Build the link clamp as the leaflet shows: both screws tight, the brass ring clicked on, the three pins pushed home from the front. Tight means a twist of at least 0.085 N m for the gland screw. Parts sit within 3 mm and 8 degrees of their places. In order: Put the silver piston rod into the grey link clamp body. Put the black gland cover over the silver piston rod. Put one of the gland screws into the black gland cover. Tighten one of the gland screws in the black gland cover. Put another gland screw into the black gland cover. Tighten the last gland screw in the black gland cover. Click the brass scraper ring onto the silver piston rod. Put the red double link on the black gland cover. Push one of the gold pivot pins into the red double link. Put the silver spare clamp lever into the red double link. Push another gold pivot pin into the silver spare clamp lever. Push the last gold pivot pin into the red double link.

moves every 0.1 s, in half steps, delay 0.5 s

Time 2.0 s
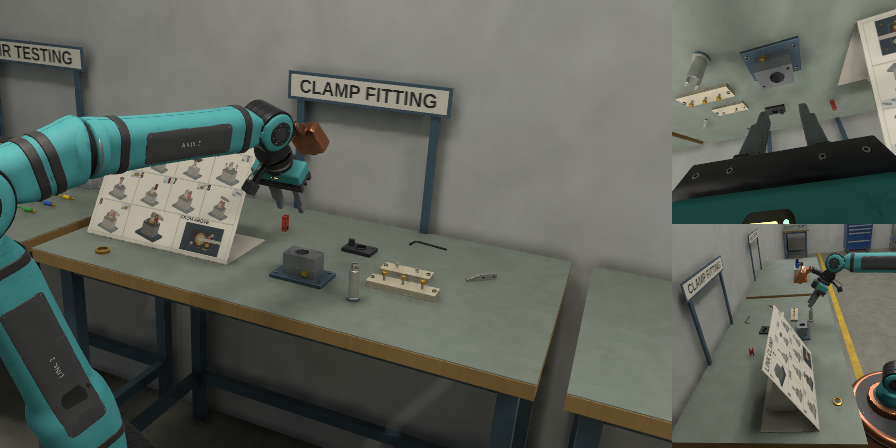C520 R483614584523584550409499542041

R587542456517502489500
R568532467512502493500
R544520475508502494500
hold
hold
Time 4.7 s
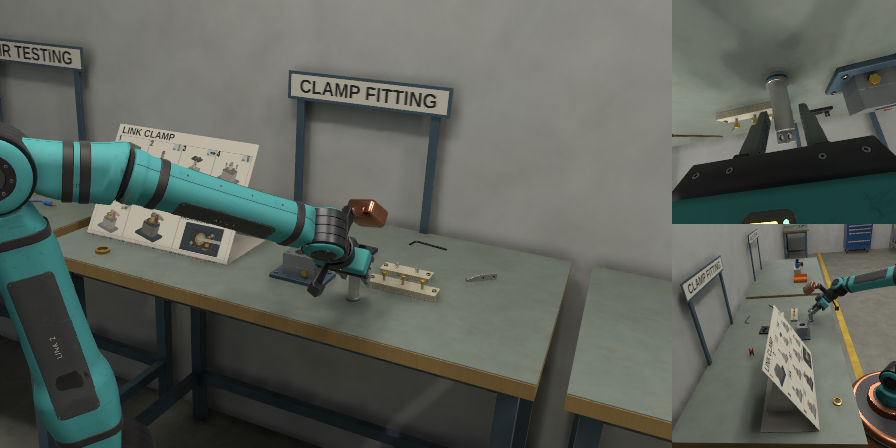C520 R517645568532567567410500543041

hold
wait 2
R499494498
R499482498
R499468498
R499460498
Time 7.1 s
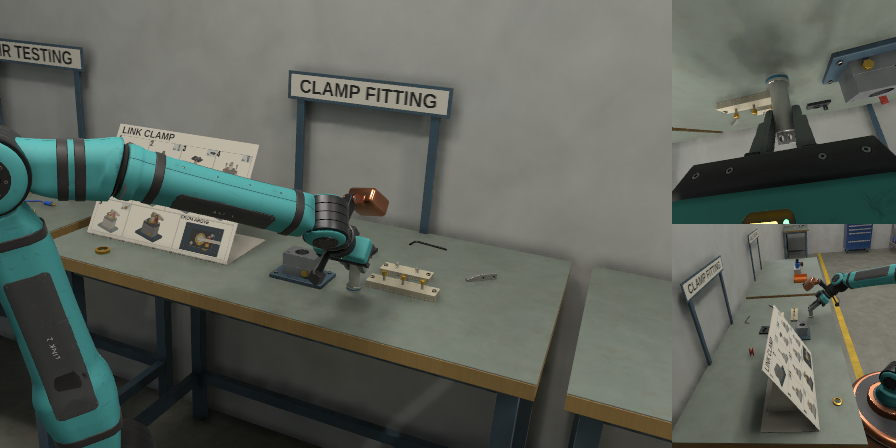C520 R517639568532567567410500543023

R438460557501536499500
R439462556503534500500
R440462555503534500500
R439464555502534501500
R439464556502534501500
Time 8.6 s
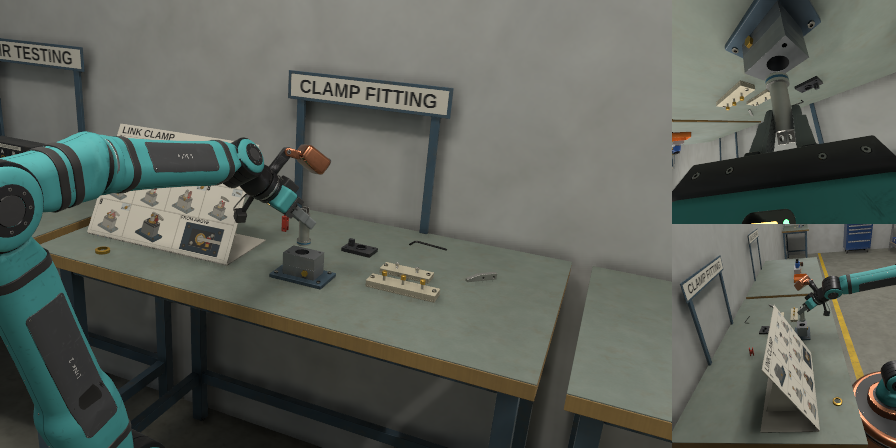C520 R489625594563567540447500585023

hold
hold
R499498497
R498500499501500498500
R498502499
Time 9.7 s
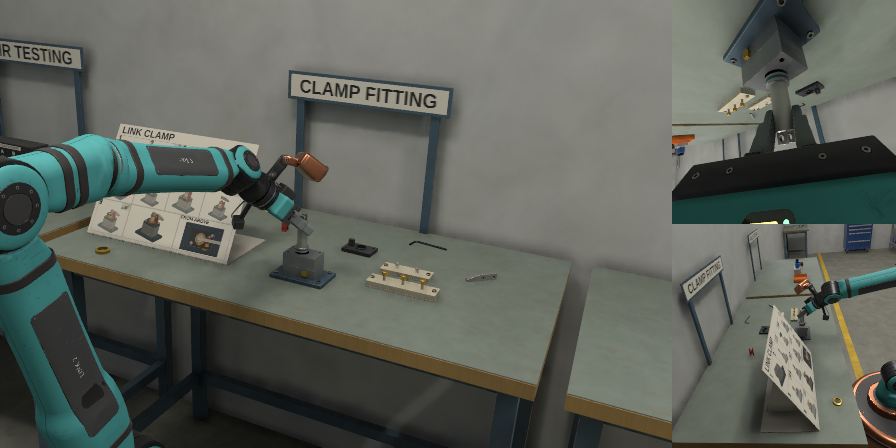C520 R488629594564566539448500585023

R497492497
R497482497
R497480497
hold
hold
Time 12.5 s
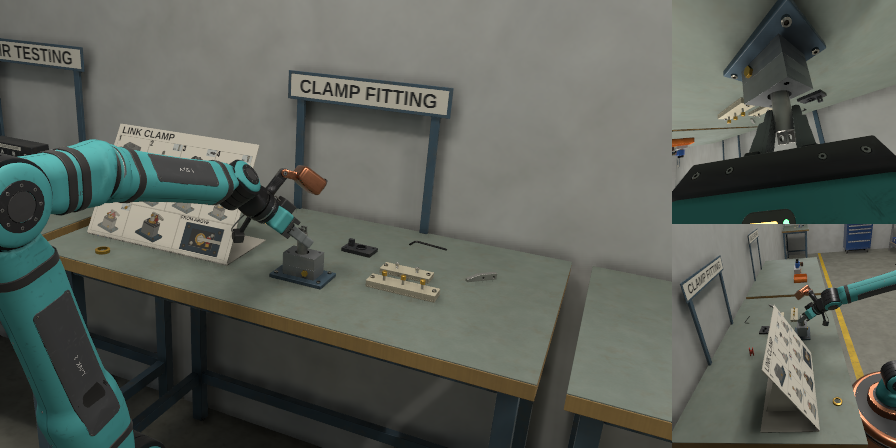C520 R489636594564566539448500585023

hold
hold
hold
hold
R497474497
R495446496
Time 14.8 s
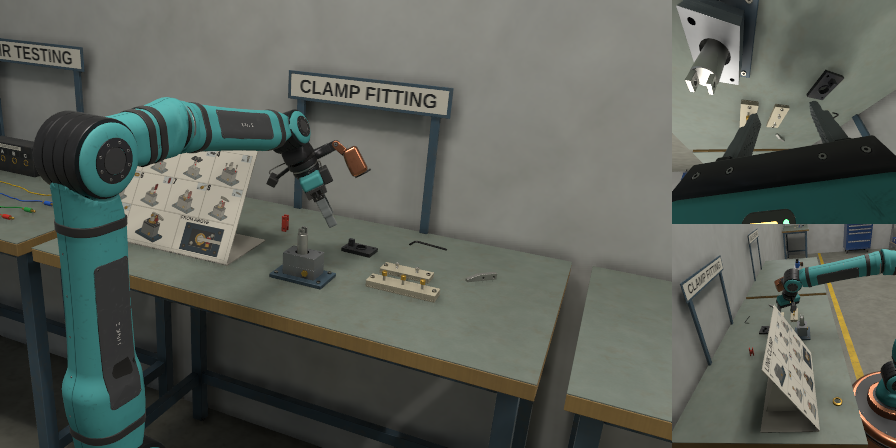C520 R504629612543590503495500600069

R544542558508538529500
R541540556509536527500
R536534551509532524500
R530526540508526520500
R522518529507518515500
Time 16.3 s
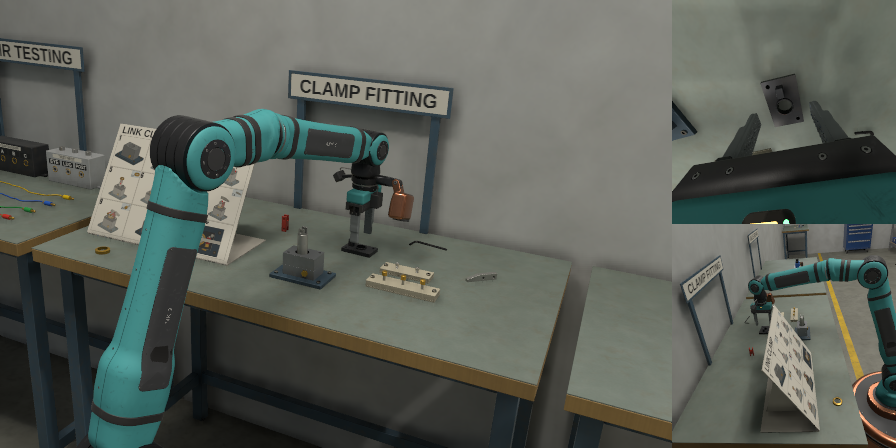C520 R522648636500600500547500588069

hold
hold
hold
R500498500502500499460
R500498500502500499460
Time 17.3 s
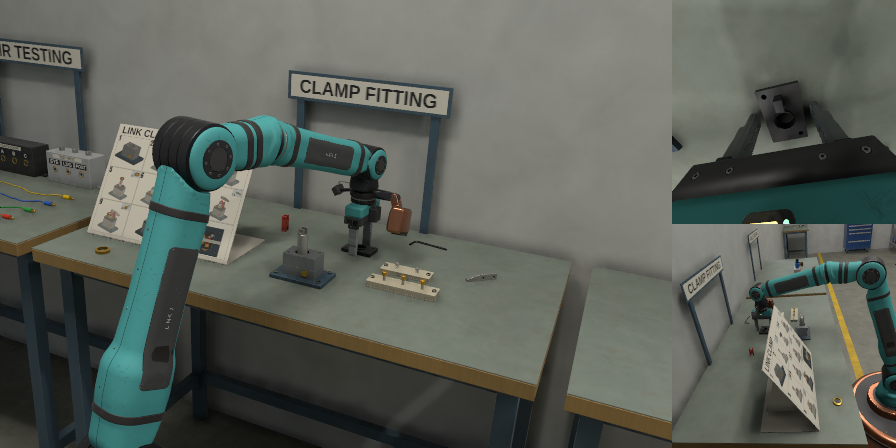C520 R522657637500600500547500588068

R497460499
R499460498
R499470498
hold
hold
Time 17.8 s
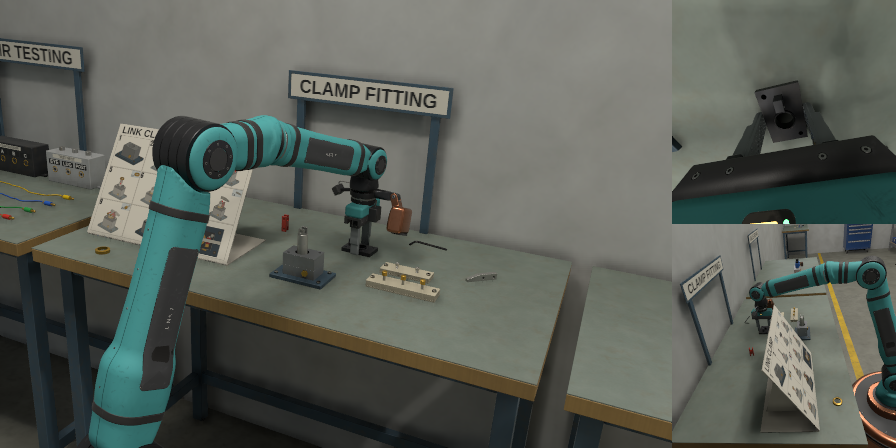C520 R522655637500600500547500588052

hold
R497496499
hold
hold
R496470497499498498500
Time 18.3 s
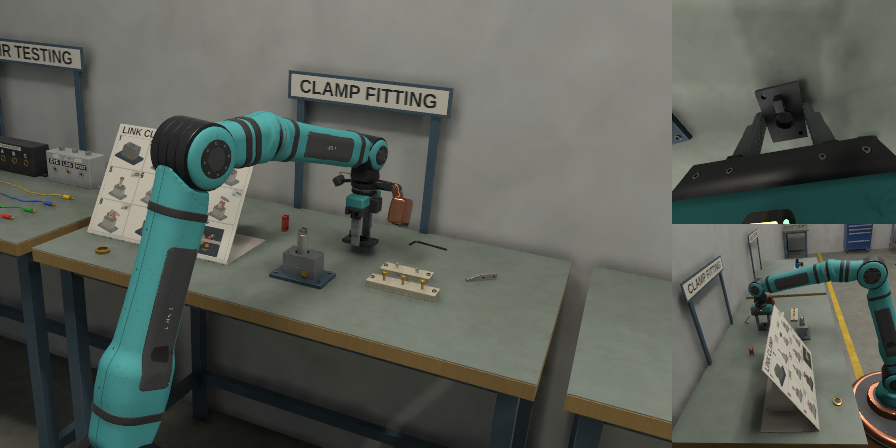C520 R522650637500600500547500588052

R495444496499494498500
R490428490500480500500
R485430481498466501500
R481448476498456501500
R479462472498450501500
R477472472496448501500
R477478471496448501500
R476478472496448501500
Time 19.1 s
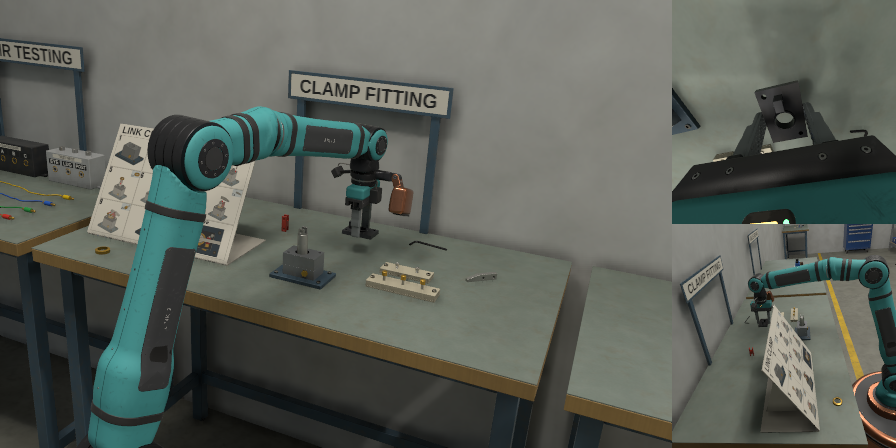C520 R521643636500600500542500591052

R476478471496448500500
R476478471498448500500
R479480472498448500500
R479480472496448500500
R478478472496448497500
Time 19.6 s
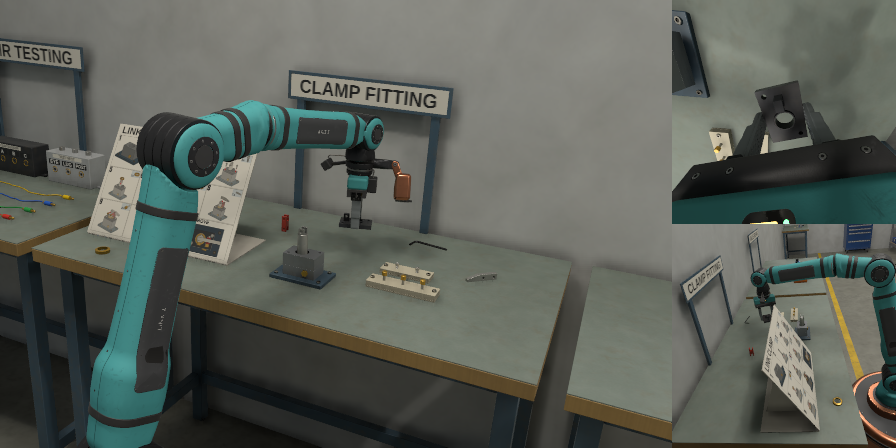C520 R517637630500600497505503600052

R478478472497448497500
R478478472496448499500
R477480471496448498500
R478478471496448498500
R479480473498448499500
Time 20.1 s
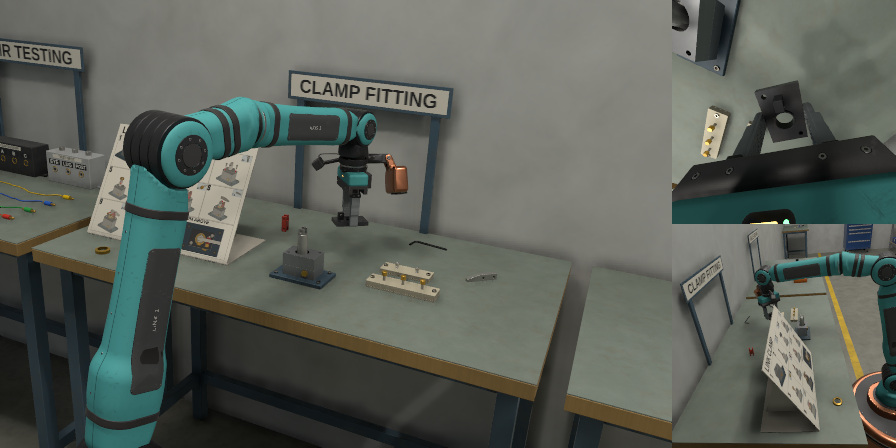C520 R514633625501600495472505596052

R478478472498448499500
R479478472498448499500
R478478471497448497500
R480478472499448496500
R479478473499448496500
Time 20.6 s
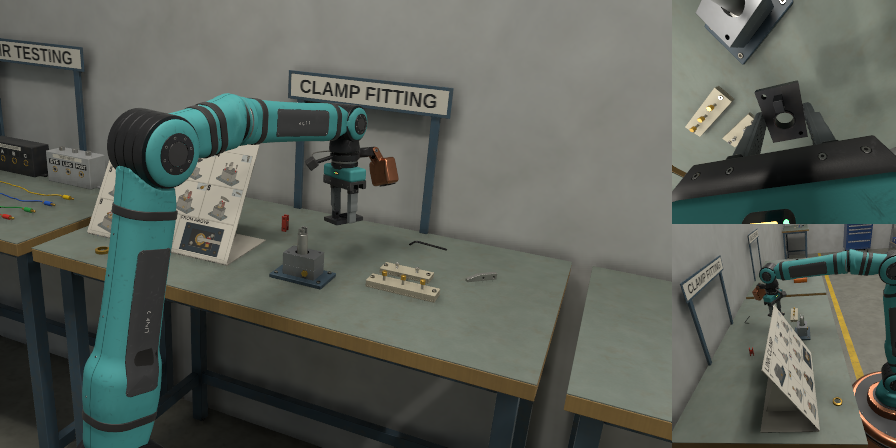C520 R509630619505600494437508577052

R479480473498448497500
R480480472498448497500
R478480473498448496500
R479480474499448496500
R479478473499448496500
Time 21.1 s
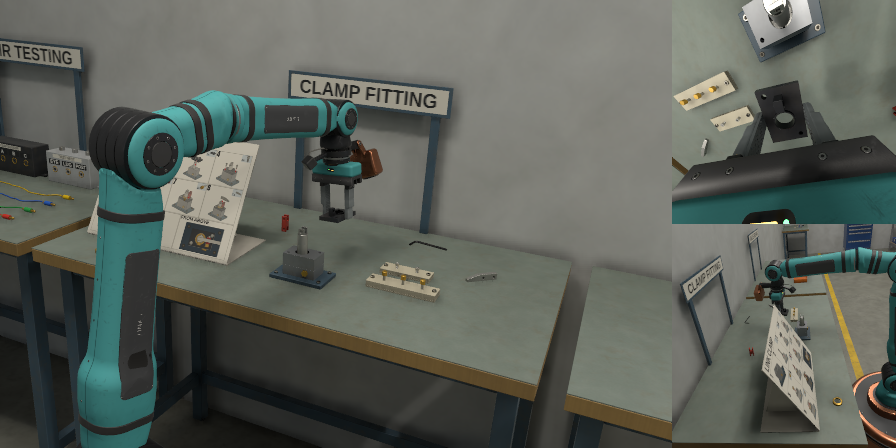C520 R505626614509599495414510549052

R480478474500448498500
R478478473500448498500
R478478474500448496500
R478480474500448496500
R478478474500448496500
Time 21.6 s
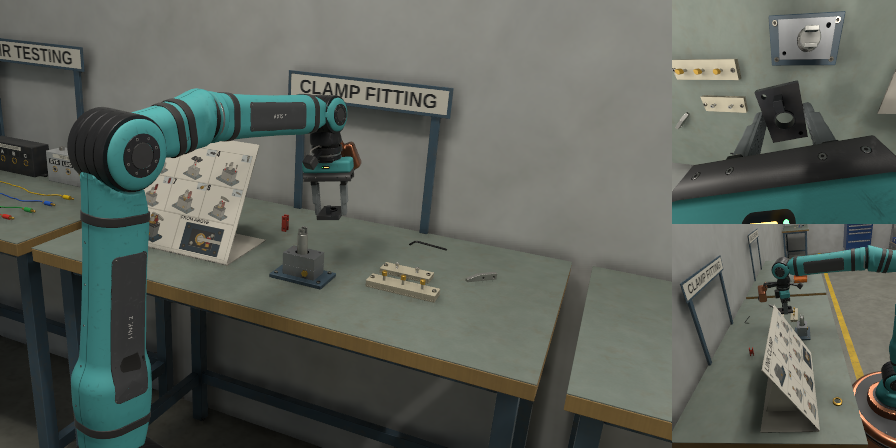C520 R501623609513599498402513515052

R477480474503448496500
R479480475503448497500
R479480473501448496500
R478478474501448498500
R477478474501448498500
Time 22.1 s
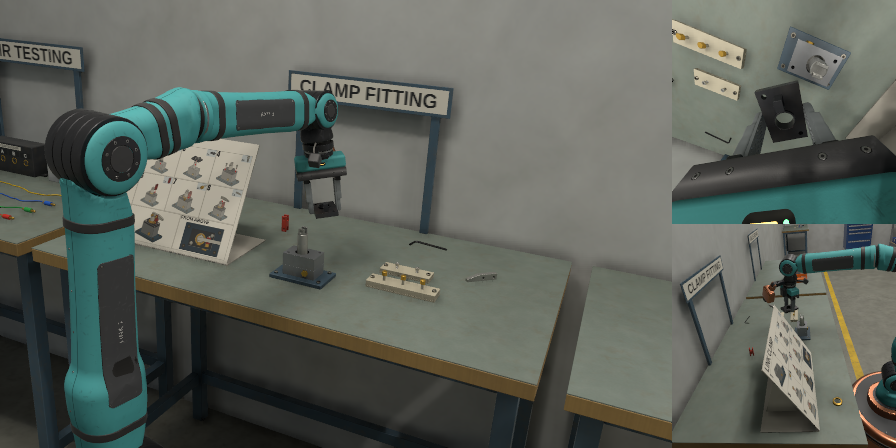C520 R497620604515599503403515479052

R478480474502448497500
R476480475502448497500
R477480474502446497500
R476486476503446497500
R477496475503448497500
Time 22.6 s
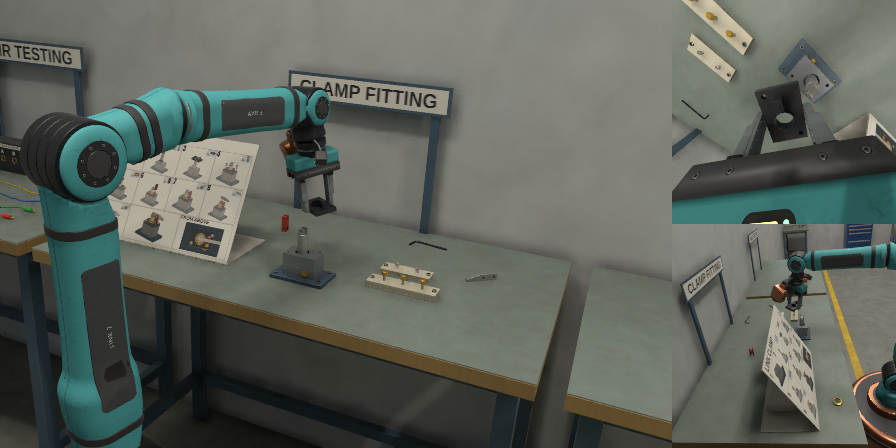C520 R493616599515598509418517446052

R478524476502456499500
R484550480502464499500
R489560486502476499500
R493556492
R496536496
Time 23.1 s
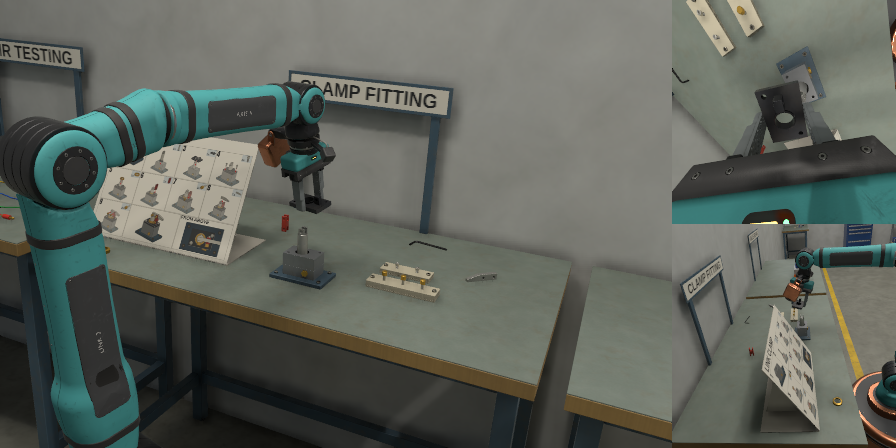C520 R489614595513598515441520422052

hold
hold
hold
hold
R499498498501498502500
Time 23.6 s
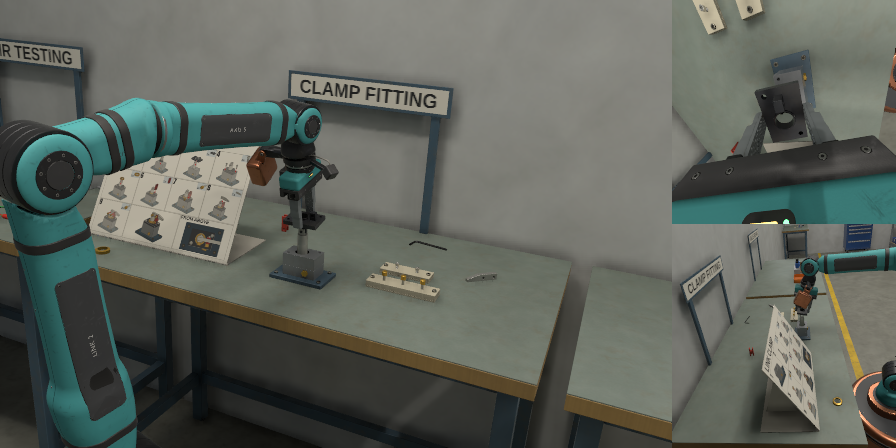C520 R487623592510598519458521412052

R502502499
R502504499
R502504499
R502500504
R503498507498500501500
R502500508491500504500
R502502504484500508500
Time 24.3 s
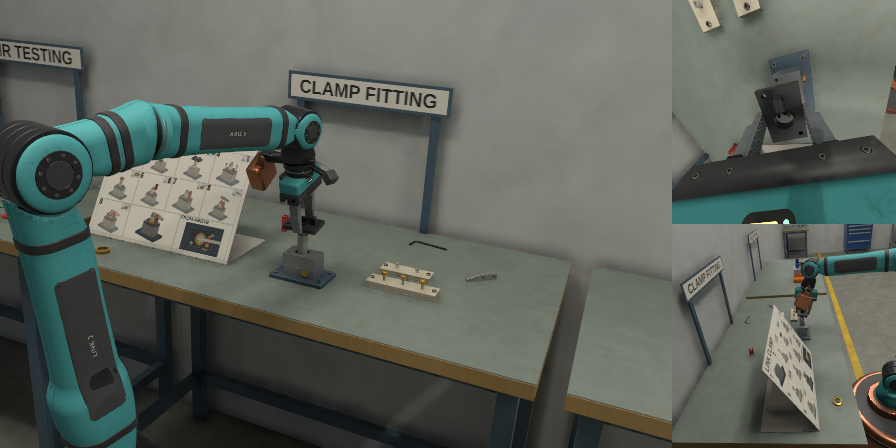C520 R487626592509598519459521411052

R501504502480500509500
R499506498482500508500
R497508499487500506500
R497508499493500503500
R498508496493500503500
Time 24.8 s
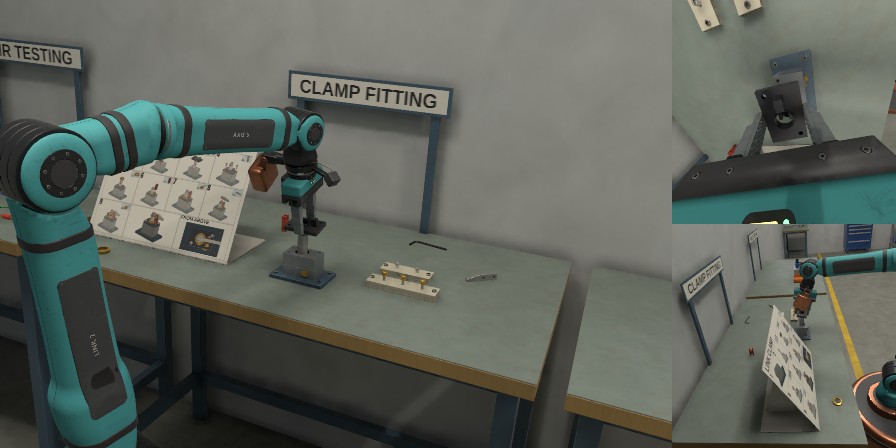C520 R488627593508598517459518411052

R498508496493500503500
R498504496493500503500
hold
hold
hold
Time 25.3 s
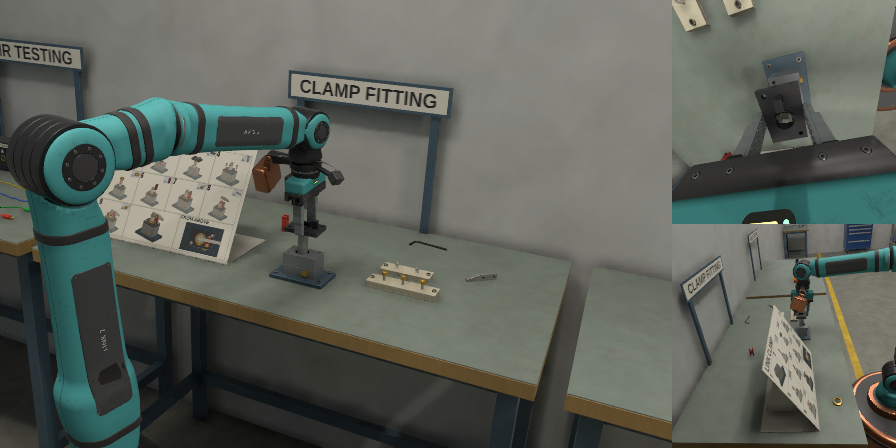C520 R488629593503600507458508410052

R498504496496500502500
R496514495495500503500
R496528497495500503500
R497540497
R499542498
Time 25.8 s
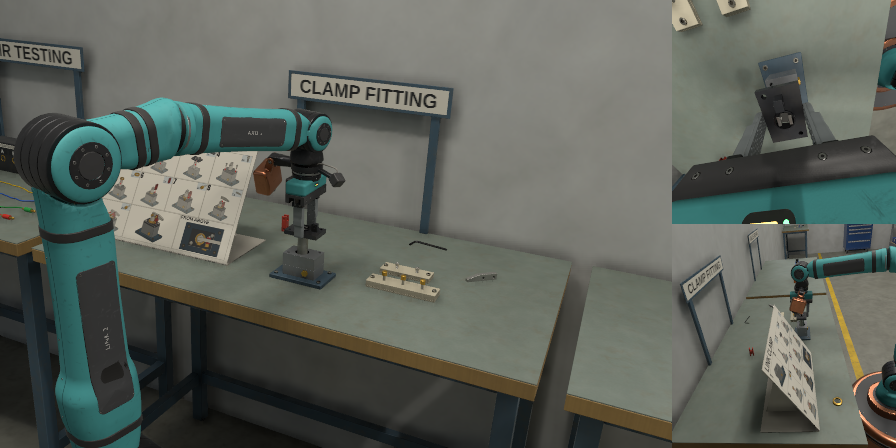C520 R487630593501600503458503409052

R499540498
R499534498
R499524498
hold
R499504498
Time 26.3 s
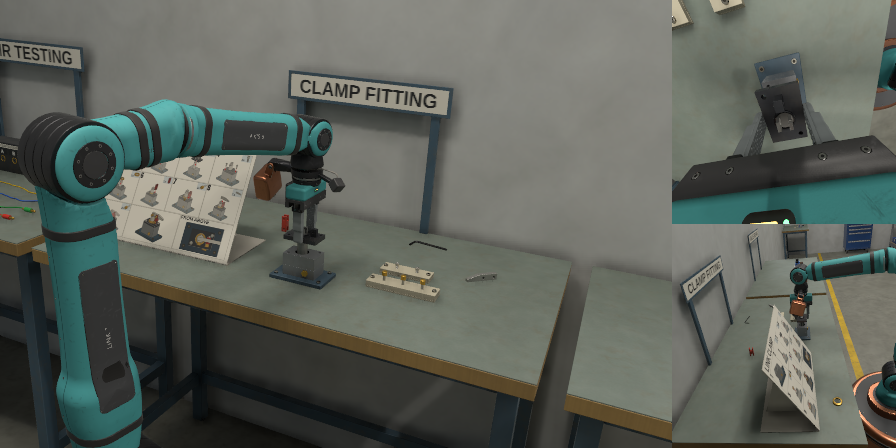C520 R487635593500600500458500409052

hold
hold
hold
hold
R499498498500500500513
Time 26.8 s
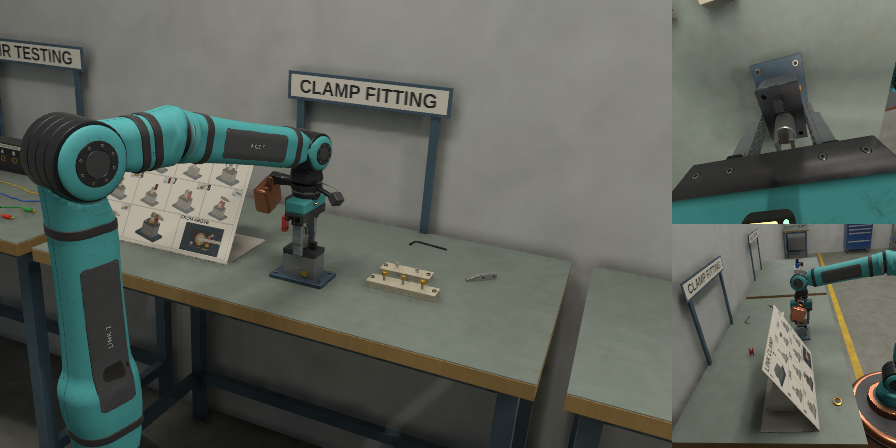C520 R487641593500600500458500409052

hold
hold
hold
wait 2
R497472499
R500442500
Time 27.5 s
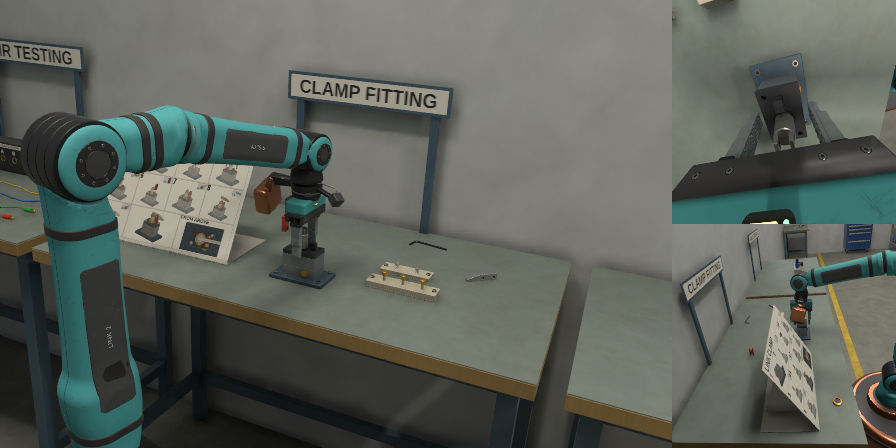C520 R487641592500600500458500409065

R504404500500506500500
R513386500500514500500
R527398505500528500500
R540426509500538500500
R550462512500548500500
R555490513500552500462
R556508509500552500500
R556520511500552500500
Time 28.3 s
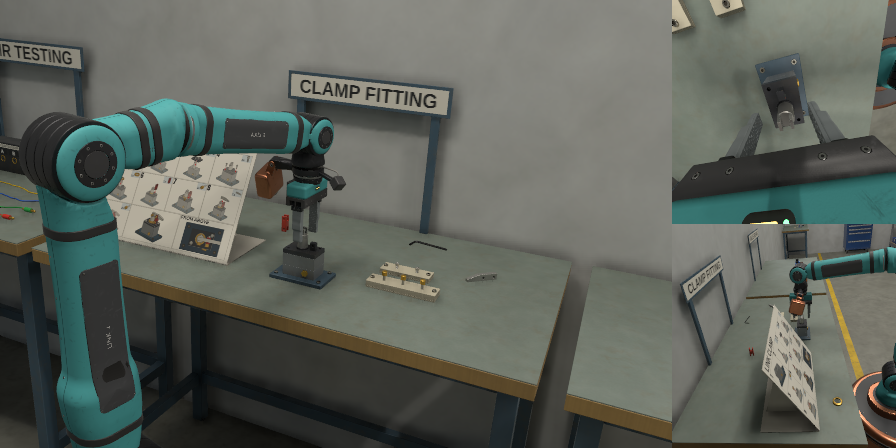C520 R489627593500600500454500411065

R555526511499552499500
R556530512499552499500
R556530512500552497500
R554530512501552498500
R553530511501552498500
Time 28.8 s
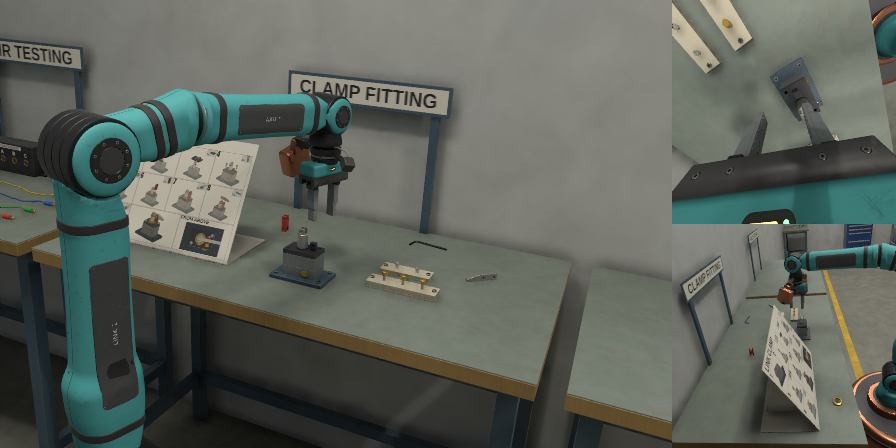C520 R498621595499600500430500428039

R554528512500552500500
R555530512500552500500
R555530512500552500500
R555530512500552498500
R555530512500552498500
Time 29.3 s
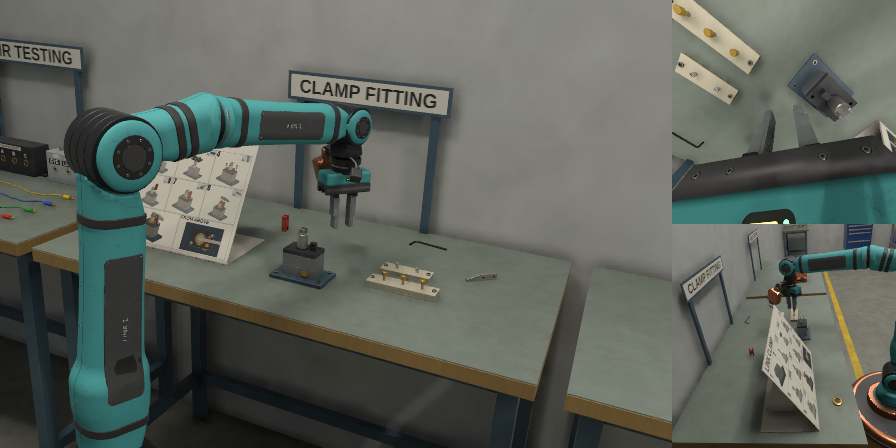C520 R509627598500600500409500458027

R553528512500552498500
R554530512500552500500
R555530512500552500500
R554530512500552500500
R554528512500552498500
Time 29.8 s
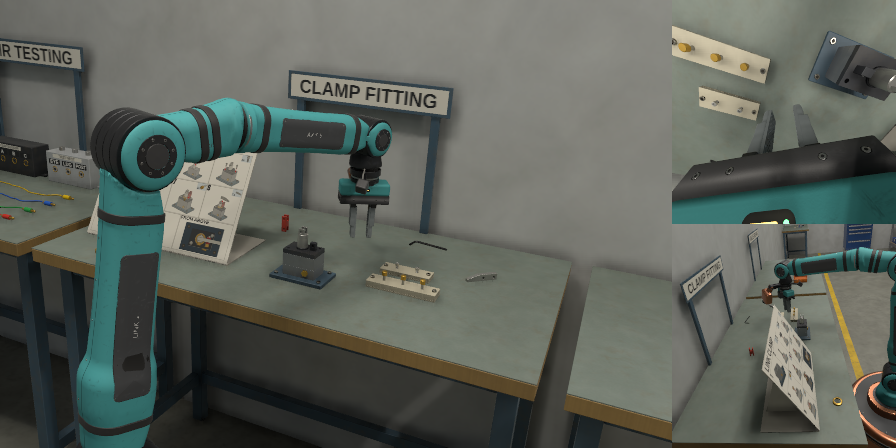C520 R522634600500600500400500497027

R552528513499552498500
R549528511499548498500
R545524510500544500500
R536518507502534499500
R526512507502526499500
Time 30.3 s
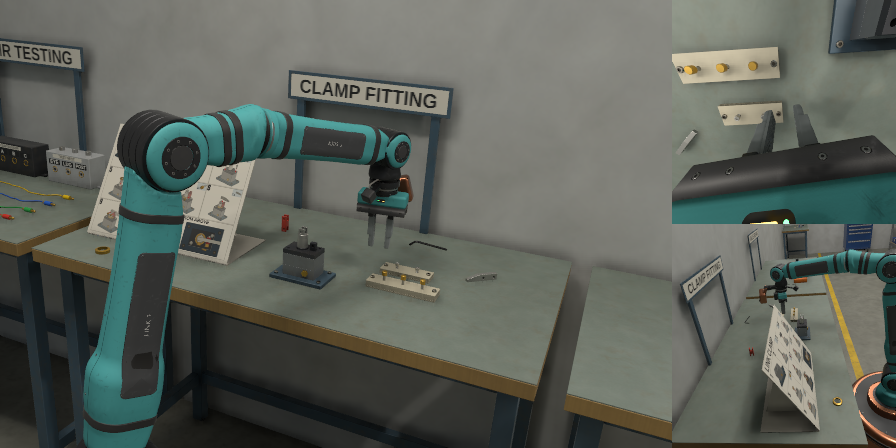C520 R533641603499600500406499533027

hold
R506502501499508498500
hold
hold
hold
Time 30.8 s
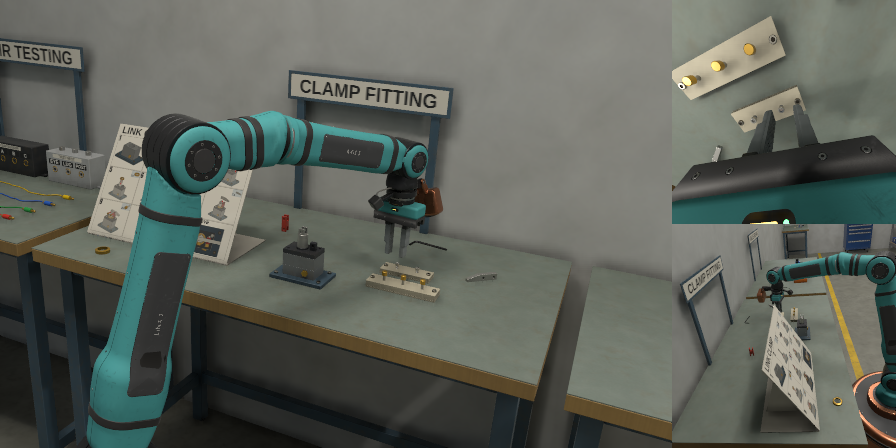C520 R543646605499600500420499560027

R496510501
R494522502
R494528502
R496524501
hold
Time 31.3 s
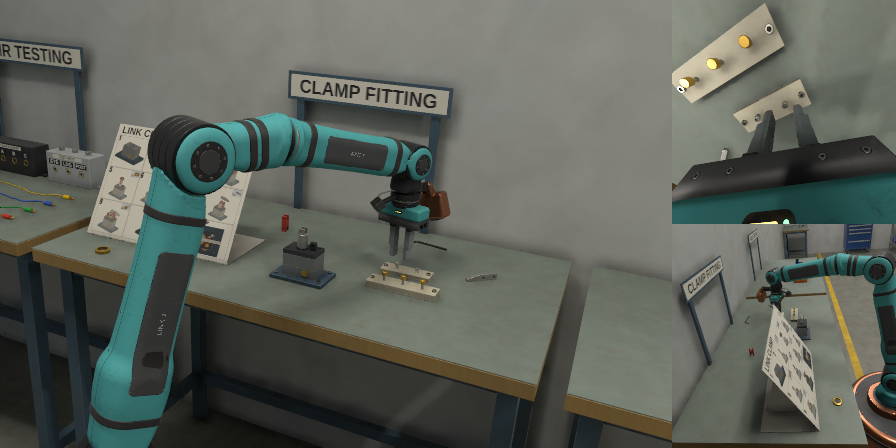C520 R544647606500600500424500564027

hold
hold
R499498498502500499473
hold
hold
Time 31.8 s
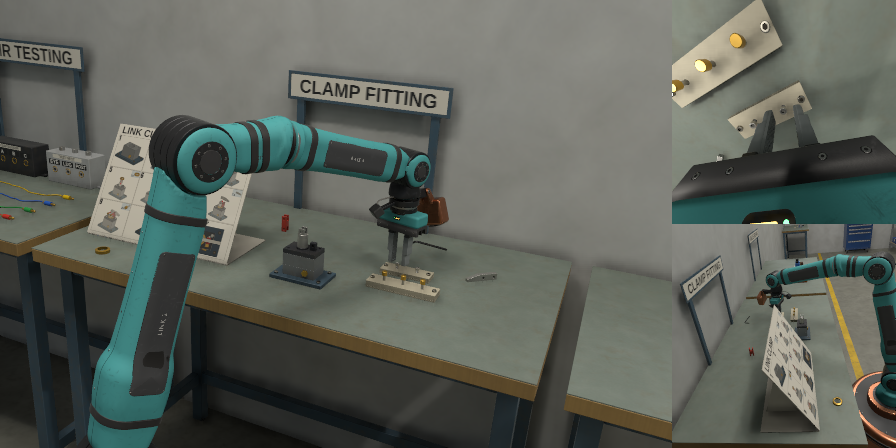C520 R544652606500600500423500564027

R497498500500500500500
R497496500
R497484500
R497472500
R497464500
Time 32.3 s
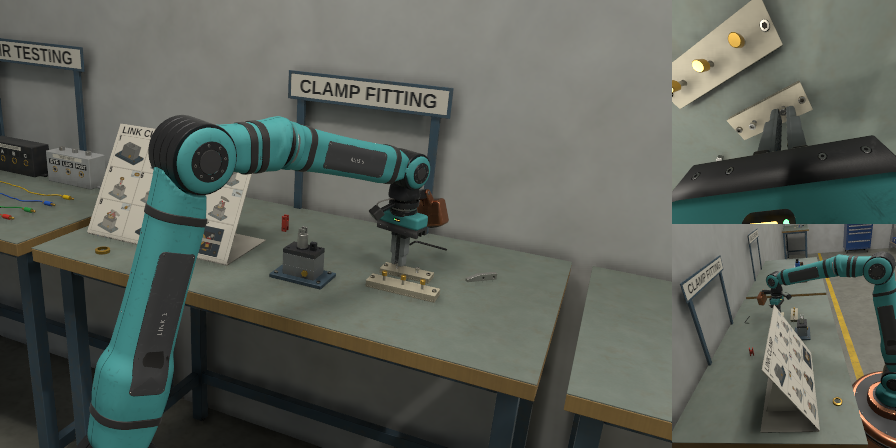C520 R544652606500600500423500564009

R499466498
R499476498
hold
hold
hold
hold
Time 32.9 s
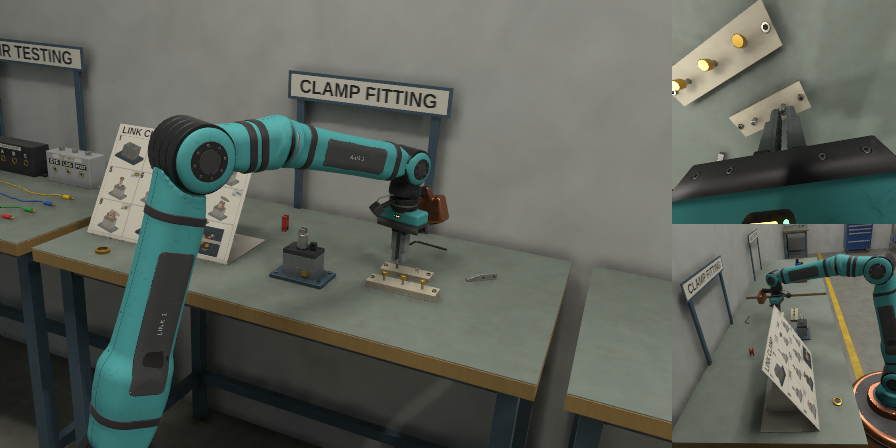C520 R544648606500600500423500564009

R479488494
R457480489500502500500
R428466482500504500500
R407456477500506500500
R393448470500508500500
R386446469501508502500
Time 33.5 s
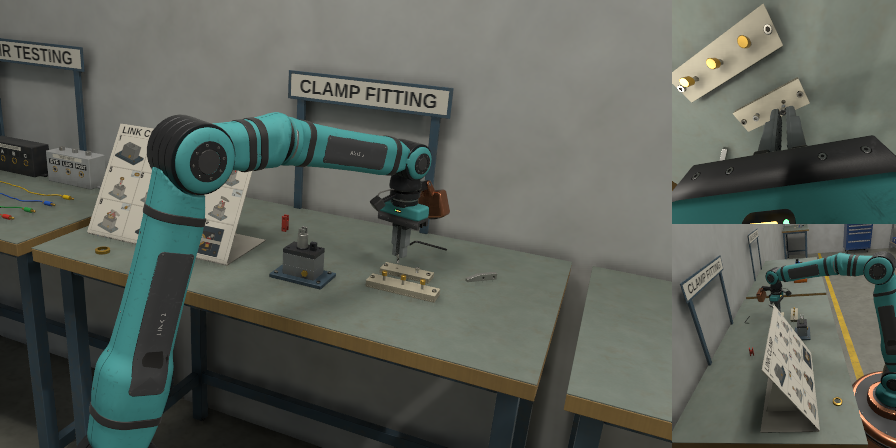C520 R544646606500600500423500564009

R383444468501508501500
R381444468501508501500
R382444468500508500500
R385448469500508500500
R398474474499506501500
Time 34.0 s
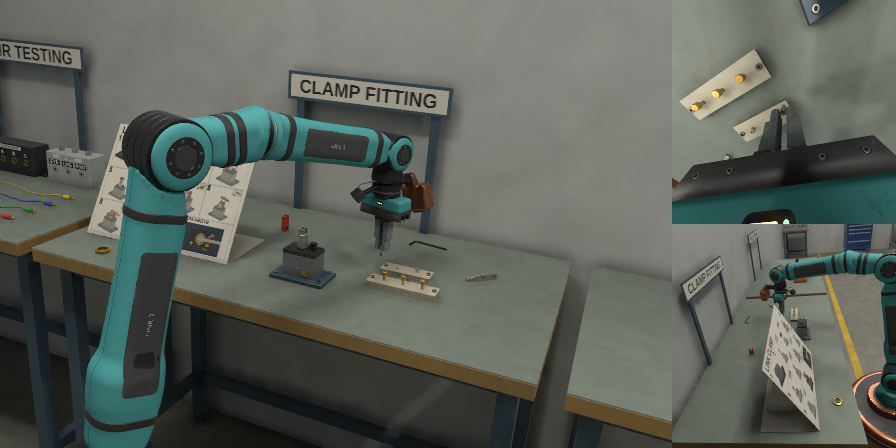C520 R531641603500600500425500566009

R419500479499506501500
R448524485
R472532492
R487526496
hold
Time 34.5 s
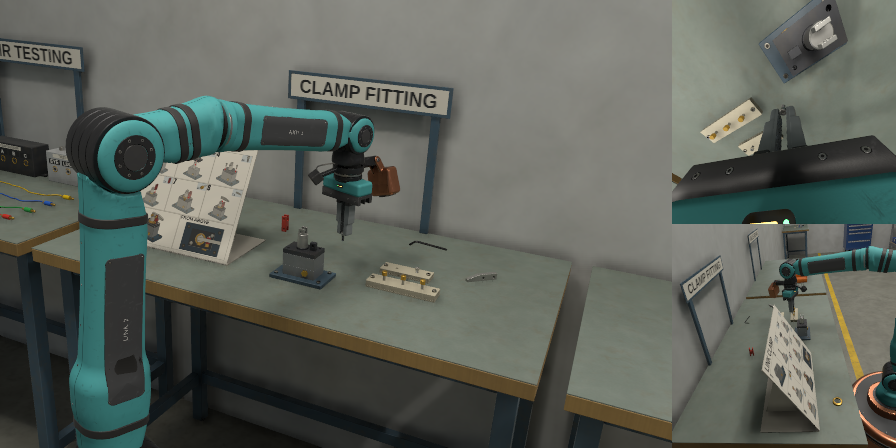C520 R508630597500600501429500571009

R499504499
hold
hold
hold
R500500497501500499500
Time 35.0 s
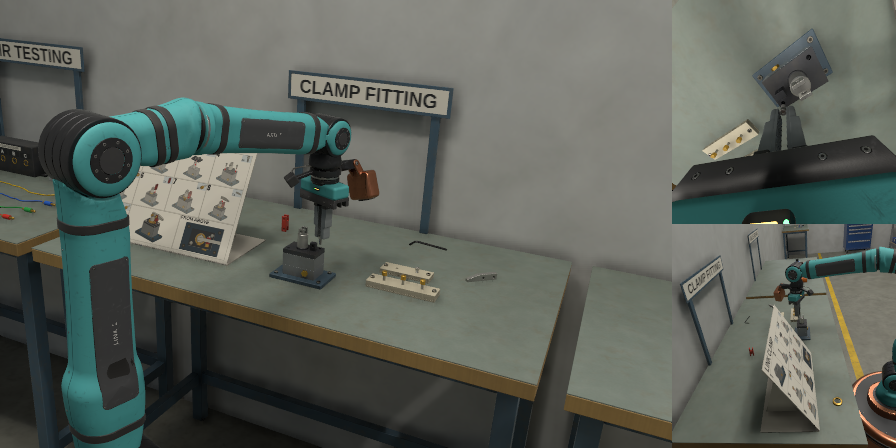C520 R497633594500600500431500572009

R500504497
R500506497
R499508499
R499508499
hold
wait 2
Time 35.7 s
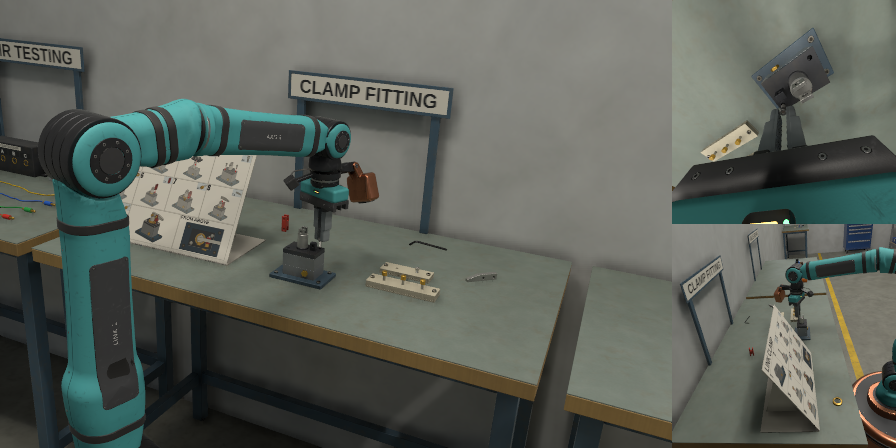C520 R497634594500600500431500572009

hold
R499502499
R499508499
R497512500
R496512499
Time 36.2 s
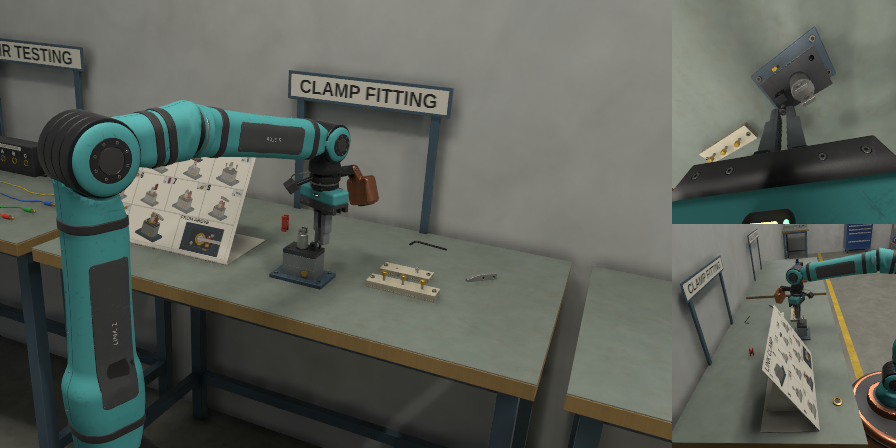C520 R497636594500600500431500572009

hold
R499502499
hold
hold
R499500499
R499498499500500500510
